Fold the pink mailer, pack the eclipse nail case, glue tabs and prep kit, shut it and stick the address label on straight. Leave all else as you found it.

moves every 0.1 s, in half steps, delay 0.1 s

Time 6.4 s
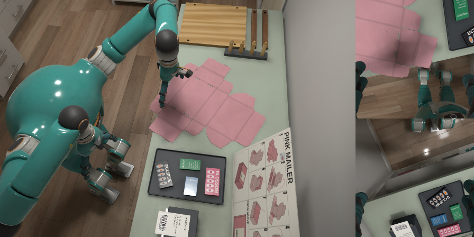C559 R432707339500600500544500590126t500425646i512574647m488574647e389671282 L489707405500600500456500410126t500575645i512426647m488426647e481674475

hold
R500494500e510504497 L500494500e506504497
R498482500e523508495 L498482500e515508492
R498468500e530502496 L498466500500500498500e521502489
R500456500500500498500e530492498 L500454500e518492485
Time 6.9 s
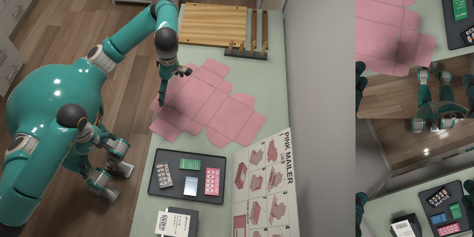C559 R431703339500600500543500590126t500425646i512574647m488574647e393672281 L488702405500600500456500410126t500575645i512426647m488426647e483674474

R498444500e527482504 L500444500e514484484
R498448500e521478507 L498446500500500500500e508478485
R500456500498500500500e515476506 L498456500e501472494
R500462500e509474505 L498462500e496466499
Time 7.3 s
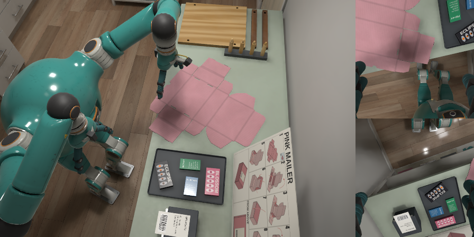C559 R431691339501600500544500590126t500425646i512574647m488574647e397667282 L488691405501600499456500410126t500575645i512426647m488426647e485669471

R500464502e507474505 L500464500e494462501
R500464500e505474503 L500464500e494462501
R500462500e499468504 L500462500e494462501
R502468500e494468503 L502468500e492462501
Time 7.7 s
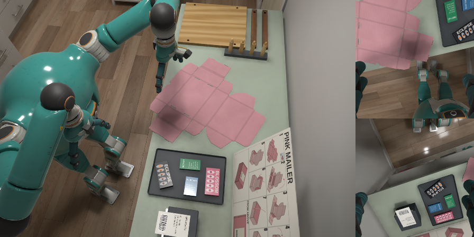C559 R431683340501600500543500590126t500425646i512574647m488574647e398660283 L488682405501600499456500410126t500575645i512426647m488426647e484661471

R504480497500500502500e492474501 L504482499e493468505
R504498497 L504500497500500502500
L504504497
hold
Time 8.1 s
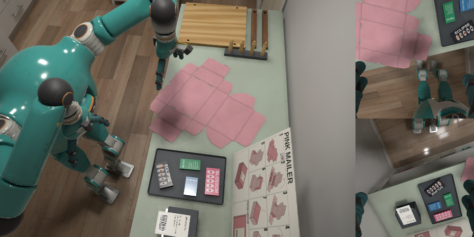C559 R432681339499600500543500590126t500425646i512574647m488574647e397658283 L489682405499600500456500410126t500575645i512426647m488426647e483657471

hold
R498496500502500500500
R500498500
R502500500500500500500 B499503502
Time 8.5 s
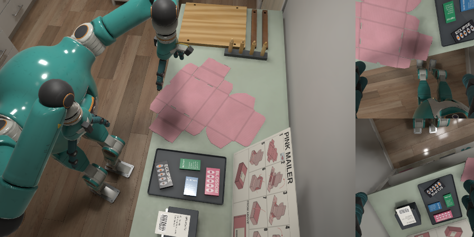C559 R432681339500600501543499590126t500425646i512574647m488574647e397658283 L489681405500600499456499410126t500575645i512426647m488426647e483657471

B496508506
B493513511
B491518515
L499500504500500500500 B488523518
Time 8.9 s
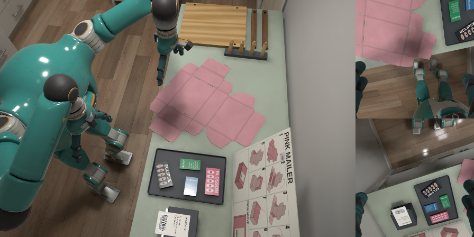C559 R434681347500600501541500591126t500425646i512574647m488574647e401658290 L489681414500600500459500409126t500575645i512426647m488426647e481657481

L500500502 B486527521
B485530524
B483532526
B482534528
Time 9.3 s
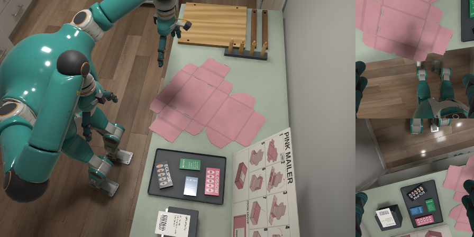C559 R438681366500600500534500594126t500425646i512574647m488574647e409658307 L487681438500600500466500406126t500575645i512426647m488426647e475657503

B482535528
B482535528
B482534528
B482532527
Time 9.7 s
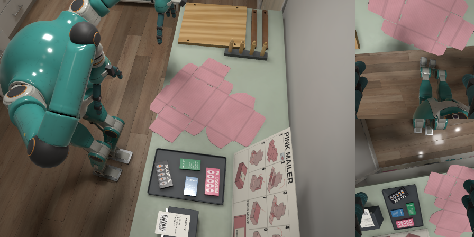C559 R440681390500600500526500597126t500425646i512574647m488574647e416658328 L484681465500600500474500403126t500575645i512426647m488426647e465657529

B484530525
B486528522
R500500498 B488524519
B490519516
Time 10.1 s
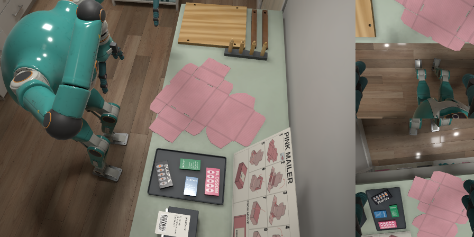C559 R440681409500600500519500598126t500425646i512574647m488574647e421658346 L479681487500600499481499402126t500575645i512426647m488426647e456657550

B492514512
B495510508
hold
hold
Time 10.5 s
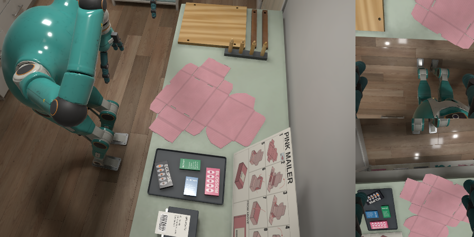C559 R440680416500600500516500599126t500425646i512574647m488574647e423658352 L476681496500600499483499401126t500575645i512426647m488426647e452657557

hold
hold
hold
hold
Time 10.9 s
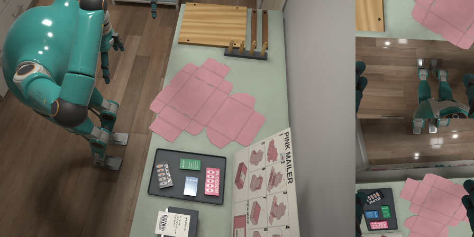C559 R440681416500600500516500599126t500425646i512574647m488574647e423658352 L476681495500600500483500401126t500575645i512426647m488426647e452657557

hold
hold
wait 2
E495505
E475523
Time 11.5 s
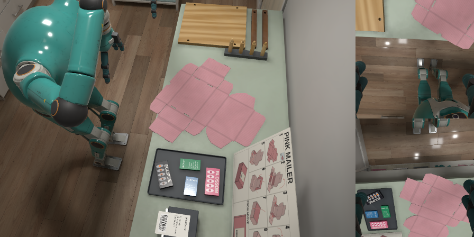C559 R440681416500600500516500599126t500425646i512574647m488574647e423658352 L476681495500600500483500401126t500575645i512426647m488426647e452657557

E449546
E432561
E436557
E459537
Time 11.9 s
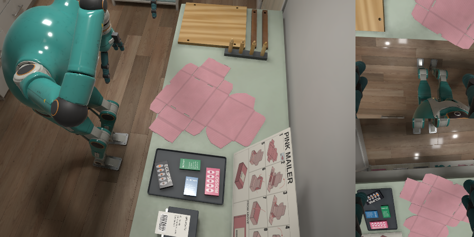C559 R440681416500600500516500599126t500425646i512574647m488574647e423658352 L476681495500600500483500401126t500575645i512426647m488426647e452657557

hold
hold
hold
hold
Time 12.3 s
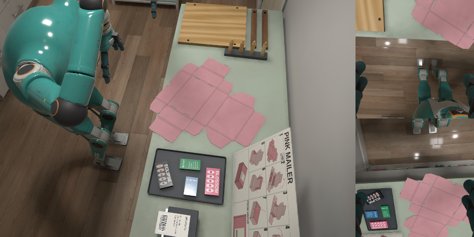C559 R440681416500600500516500599126t500425646i512574647m488574647e423658352 L476681495500600500483500401126t500575645i512426647m488426647e452657557

hold
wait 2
L506506491498500500500
L518516475496502501500
L530530454492502501500e514504477
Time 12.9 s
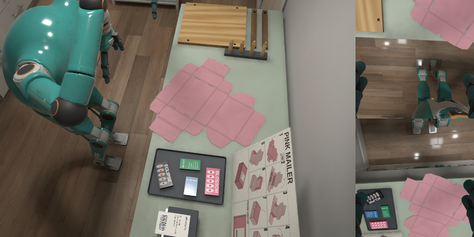C559 R440681416500600500516500599126t500425646i512574647m488574647e423658352 L478682492499600498483498402126t500575645i512426647m488426647e454658555

L545546435488502502500e519506468
L559562419486502498500e525510457
L571578406485504497500e527512446
L580592401486504492500e529516436
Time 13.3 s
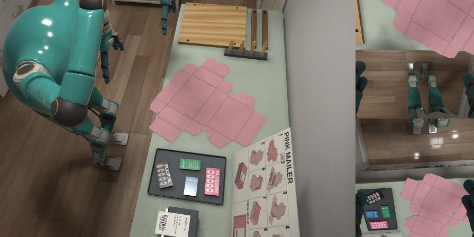C559 R440681416500600500516500599126t500425646i512574647m488574647e423657352 L491695475499599489481489402126t500575645i512426647m488426647e459659545

L588606399485504486500e531524432
L594614402486506480500e526524428
L596618410489510473500e523528425
L593614419492512467500e521532423
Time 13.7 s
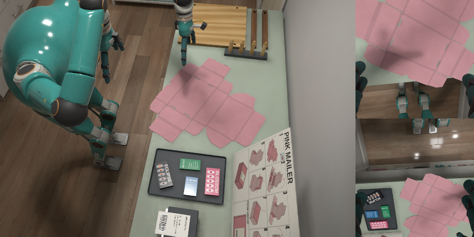C559 R440680416500600500516500599126t500425646i512574647m488574647e423657352 L511720454511597480474484405126t500575645i512426647m488426647e465665529

L589608429496516464500e514532429
L585596438499518462500e508532432
L574578448499520462500e505528438
L561564455502522463500e502526445
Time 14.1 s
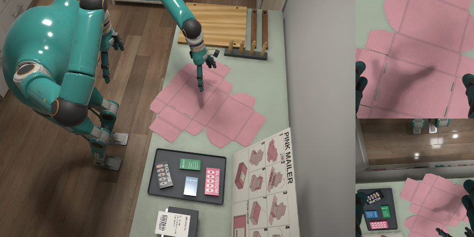C559 R440681416500600500516500599126t500425646i512574647m488574647e423658352 L530741440533591477458492409126t500575645i512426647m488426647e467672513

L552546460502522467500e498520454
L539534469501518473500e498518464
L526522477500514480500e497512474
L516512485502510487500
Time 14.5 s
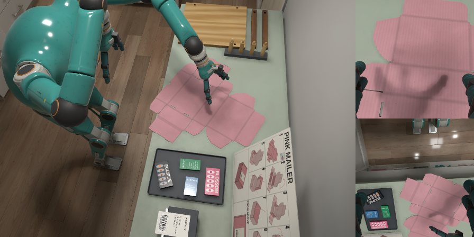C559 R440680416500600500516500599126t500425646i512574647m488574647e423657352 L539749432547584472446503416126t500575645i512426647m488426647e467676504

L505508495501504494500
L502502500
hold
hold
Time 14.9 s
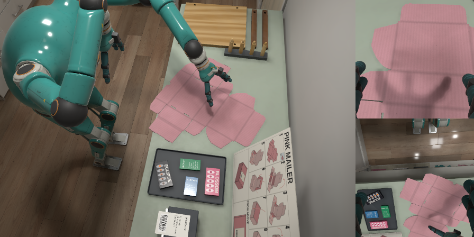C559 R440681416500600500516500599126t500425646i512574647m488574647e423657352 L540749432549583472444505417126t500575645i512426647m488426647e467677504

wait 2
R504502501502502498500
R511504504505506495500
R517508507507510495500
R522510508509514492500
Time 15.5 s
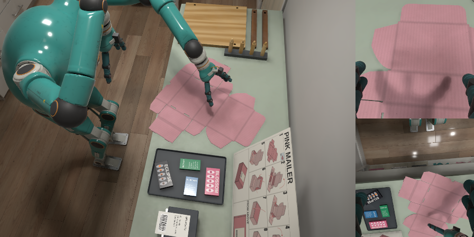C559 R443682417503600504522495597126t500425646i512574647m488574647e422658351 L540749432549583472444505417126t500575645i512426647m488426647e467677504

R528512509512518490500
R534512510516520487500
R543512511518522485500
R548510510521524482500
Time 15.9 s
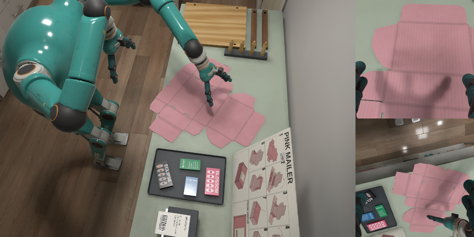C559 R450684419513598513534483592126t500425646i512574647m488574647e421661349 L540749432549583472444505417126t500575645i512426647m488426647e467677504

R554510509523526480500
R562508507524528477500
R566504505528530475500e480516477
R569500502530530472500e477518474
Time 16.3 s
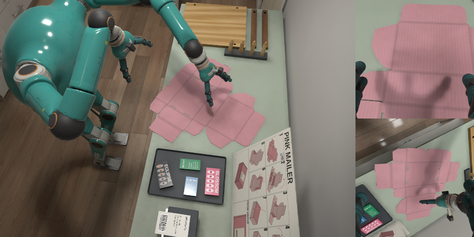C559 R464686422533591527548460578126t500425646i512574647m488574647e418665344 L540750432549583472444505417126t500575645i512426647m488426647e467677504

R573496497529530470500e479520475
R574490491531528468500e475518474
R573484487533526466500e470518471
R568478484534524463500e468520471
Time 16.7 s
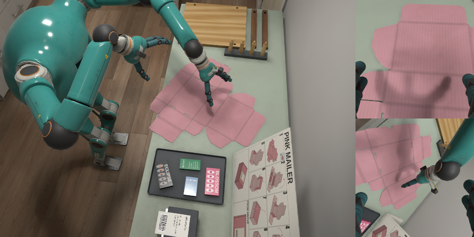C559 R481683420559572536550432554126t500425646i512574647m488574647e413669339 L540750432549583472444505417126t500575645i512426647m488426647e467677504

R562472481534520464500e469522473
R553468480532514462500e467522475 Le498500502
R541464481530508460500e463522476
R529462483530504460500e457516475
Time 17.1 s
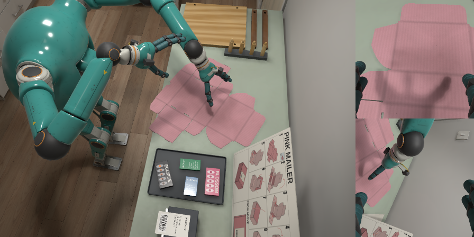C559 R493675417580542543532410530126t500425646i512574647m488574647e406674333 L540749432549582472444505417126t500575645i512426647m488426647e467677504

R516470487528498461500e458516479
R507472493520490462500e462514480
R514500498504486465500e479516487 Le499498496
R538540497480488467500e506514501
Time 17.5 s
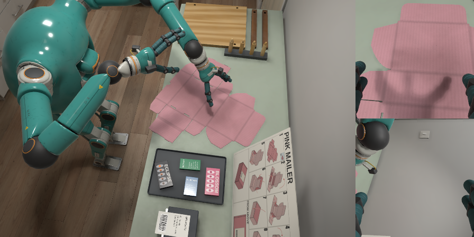C559 R497671415584513552504402518126t500425646i512574647m488574647e399677329 L540750432549583472444505417126t500575645i512426647m488426647e467677504

R557578500460488468500e526516508
R562608503448488471500e539524513
R550616509442484472500e539520515
R535628512439480474500e538514518
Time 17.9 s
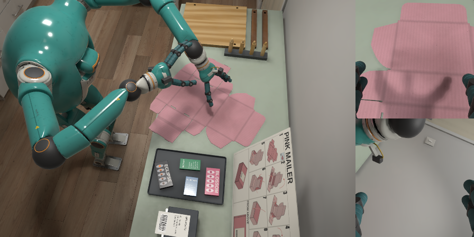C559 R508692416581513557478416550126t500425646i512574647m488574647e406681332 L540749432549583472444505417126t500575645i512426647m488426647e467677504

R522646512437476479500e535520516
R508652513435470479500e536516520
R493664507432464484500
R478664502430460486500
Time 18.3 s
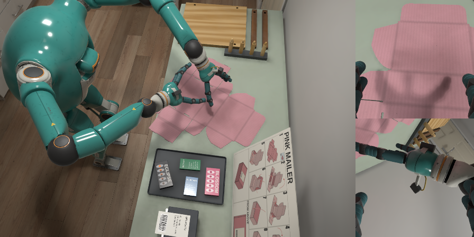C559 R510726419570531564452454574126t500425646i512574647m488574647e414685336 L540749432549583472444505417126t500575645i512426647m488426647e467676504

R463650509439454490500
R454594537459448497500e532498523
R446534564475448506500e533486527
R442504571480450516500e531480527
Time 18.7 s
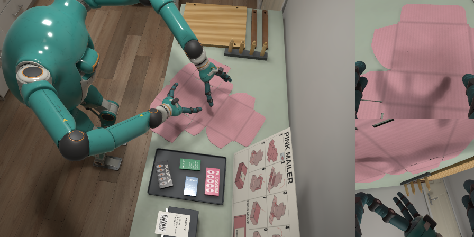C559 R499749427545551573424479561126t500425646i512574647m488574647e420686341 L540750432549583472444505417126t500575645i512426647m488426647e467677504

R441496559479456520500e532472531
R446508538472464523500e530478529
R456508518465470520500e528480530
R467514500458478518500e526478530
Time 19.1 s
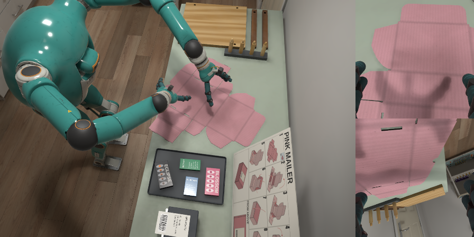C559 R486750435515571569412477542126t500425646i512574647m488574647e427681347 L540749432549583472444505417126t500575645i512426647m488426647e467677504

R477512486456484514500e523480528
R489510473455492510500e521482527
R500504465454498506500e519480527
R508498462456502502500e517480525
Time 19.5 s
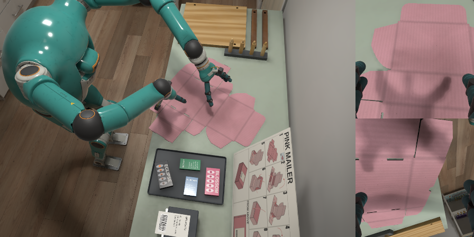C559 R483753428505591542410485542126t500425646i512574647m488574647e431677353 L540749432549583472444505417126t500575645i512426647m488426647e467677504

R515492461457506497500e514482524
R519488460460510495500e514484524
R522482462464512492500e510480521
R520482464466512492500e509486519
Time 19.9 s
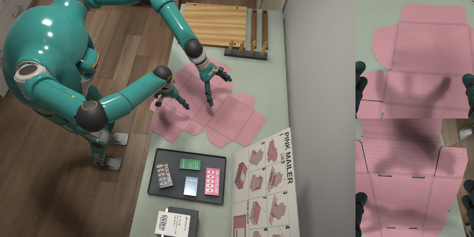C559 R488750419510599512413503550126t500425646i512574647m488574647e434673358 L540749432549583472444505417126t500575645i512426647m488426647e467677504

R523476468470512489500e509486519
R521478472476512490500e506490513
R519480478480510489500e506494511
R515480483484508491500
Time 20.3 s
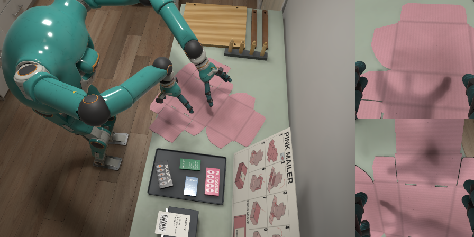C559 R493745412519598492419520555126t500425646i512574647m488574647e435671361 L540749432549583472444505417126t500575645i512426647m488426647e467677504

R510486486487506494500
R508490490491504495500
R505494495495504497500
hold
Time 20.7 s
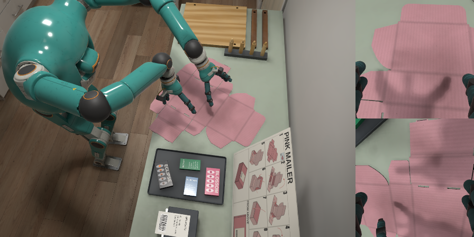C559 R495743409522596484422527556126t500425646i512574647m488574647e436669362 L540749432549583472444505417126t500575645i512426647m488426647e467677504

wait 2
Rt500508500i500492500m500492500
Rt500512500i500488500m500488500
Rt500511500i500489500m500489500
Rt500509499i500490499m500490499
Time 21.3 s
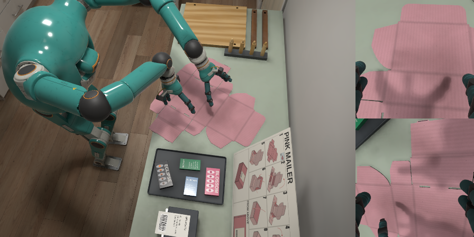C559 R495743409522596484422528556113t500434646i512564647m488564647e436669362 L540749432549583472444505417126t500575645i512426647m488426647e467677504

Rt500507500i500489500m500489500
Rt500506500i500489500m500489500
Rt500506500i500488500m500488500
Rt500507500i500490500m500490500
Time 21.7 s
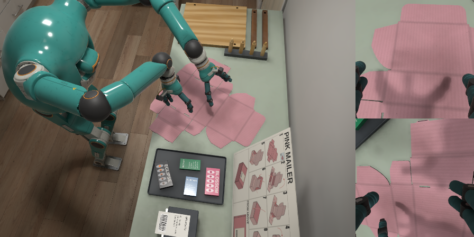C559 R495743409522596484422527556091t500443646i512551647m488551647e436669362 L540749432549583472444505417126t500575645i512426647m488426647e467677504

Rt500507500i500496500m500496500
Rt500508500i500497500m500497500
Rt500499500i500499500m500499500
Rt500504500i500492499m500492499
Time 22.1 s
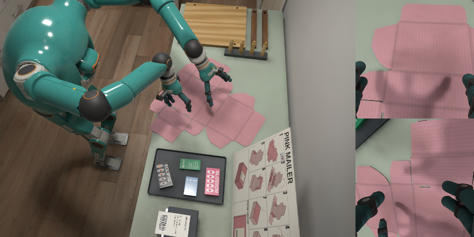C559 R495743409522596484422527556076t500452646i512544647m488544647e436669362 L540749432549583472444505417126t500575645i512426647m488426647e467677504

Rt500501500i500499500m500499500
Rt500505500
Rt500507499i500497500m500497500
Rt500503500i500501500m500501500
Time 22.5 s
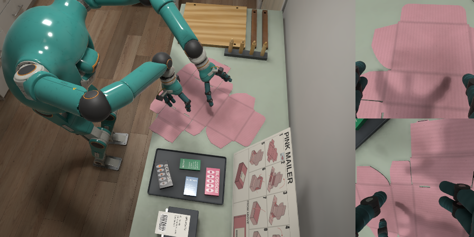C559 R495743409522596484422527556071t500454646i512542647m488542647e436669362 L540749432549583472444505417126t500575645i512426647m488426647e467677504

hold
Rt500499500
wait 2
Lt500502499i500498499m500498499
Lt500509495i500491496m500491496
Lt500518488i500481489m500481489
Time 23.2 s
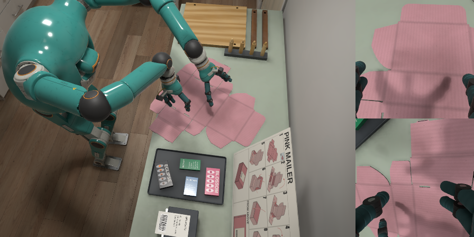C559 R495743409522596484422527556069t500456645i512542647m488542647e436669362 L540749432549583472444505417126t500576645i512425646m488425646e467677504

Lt500523483i500476485m500476485
Lt500519485i500480486m500480486
hold
Lt500504496
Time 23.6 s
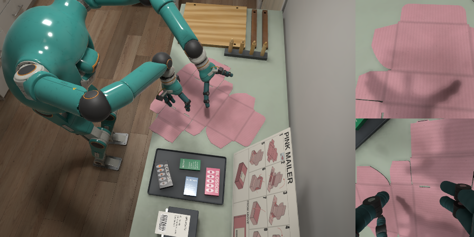C559 R495743409522596484422527556069t500456645i512542647m488542647e436669362 L540749432549583472444505417126t500601627i512400630m488400630e467677504

hold
Lt500500499
L498512500
L498532498
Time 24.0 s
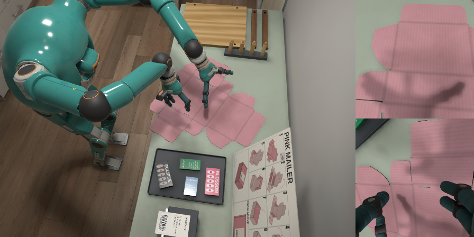C559 R495743409522596484422527556069t500456645i512542647m488542647e436669362 L540750432549583472444505417126t500602626i512398629m488398629e467677504

L495556497
L496574499
L496574501500498500500
L496562499
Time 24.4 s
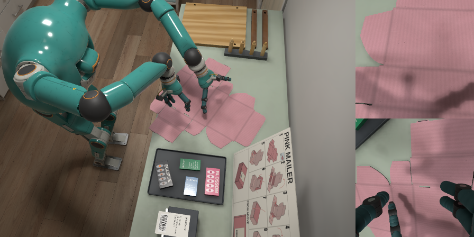C559 R495743409522596484422527556069t500456645i512542647m488542647e436669362 L539765431549583472445505417126t500601626i512398629m488398629e467686501

L498548498
L498540498
L500526500
L500512500
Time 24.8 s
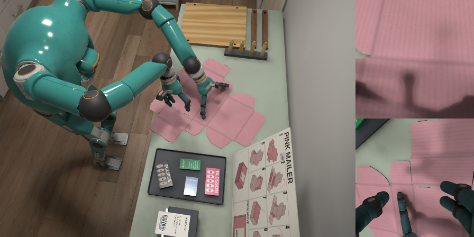C559 R495742409522596484422528556069t500456645i512542647m488542647e436669362 L539772431549582472445504417126t500602625i512398629m488398629e467691500

hold
hold
hold
R496504499500496500500 L489514508507496505500
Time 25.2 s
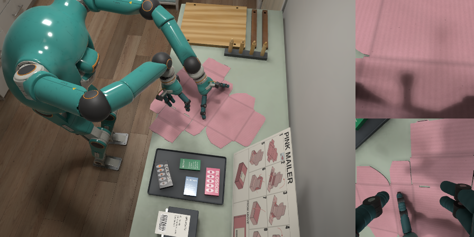C559 R495743409522596484422527556069t500456645i512542647m488542647e436669362 L539773431548583471445503417126t500602625i512398629m488397628e467691500

R490506500500490500500 L478518514510492510500
R486510500500488500500 L469520518513490516500
R484512501500488500500 L463518521515488518500
R484512499500486500500 L459518523516486522500m500503502
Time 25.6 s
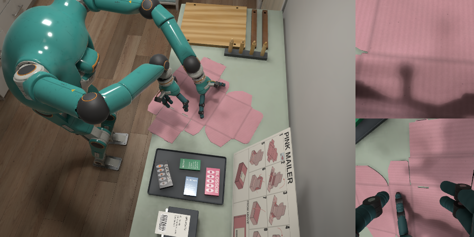C559 R492745409523596486418527550069t500456645i512542647m488542647e434669360 L533773434541589479452502412126t500602625i512398629m488396627e467690500

R482514499500482500500 L456518528516484524500
R478516500500480500500 L452518529516484524500
R475518498500480500500 L450518529515484526500
R475520498500480500500 L448518529515484528500m500502501
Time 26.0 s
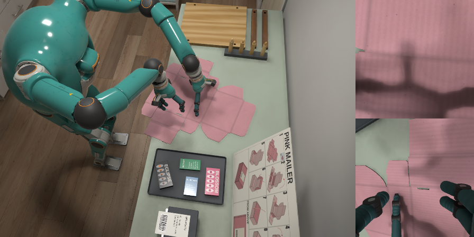C559 R487748409525596489411527538069t500456645i512542647m488542647e432671356 L524774440526596491463501407126t500602625i512398629m488397628e467688500

R476520500500480500500 L448518529513484528500
R478518502500480500500 L448518529511482528500m500502501
R480516500500482500500 L448518529511484528500
R482514499500484500500 L450518527509484527500m500502501e500504502
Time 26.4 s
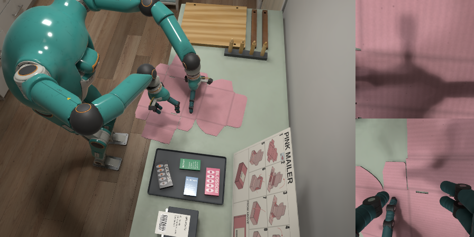C559 R481752409527596493407528524069t500456645i512542647m488542647e429672352 L513774445507600499475501403126t500602625i512398629m488398629e468688501

R484512499500486500500 L454518524508486523500t500500501
R488510500500488500500 L459518521508488521500
R490508500500492500500 L465516518507490517500
R494504501500496500500 L476516512504494511500
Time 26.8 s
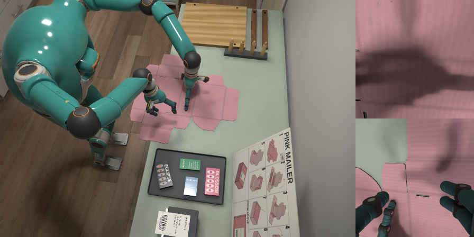C559 R478755409527596496405528515069t500456645i512542647m488542647e428673350 L506774449493600503485502401126t500604624i512397628m488400630e468687502

Lt500497502m500499499
Lm500498499
R502500500 L493516505t500496502i500502501m500498498
hold
